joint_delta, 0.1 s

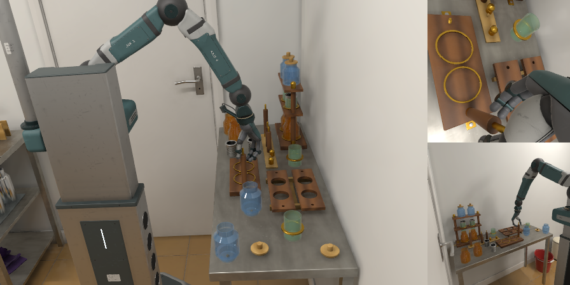R joints 84 50 103 18 -30, 107 -478 158, -34 35 -87, 48 -74 -48, 35, tips 15 21 125, 24 72 126, 7 72 125. Torso joints 781. Base. Camera -1188 -505 847, 90 9 -43, 6 -99 -9

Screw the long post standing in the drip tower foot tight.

R494533421636416499t500500500i500501500m500500500 B500500500
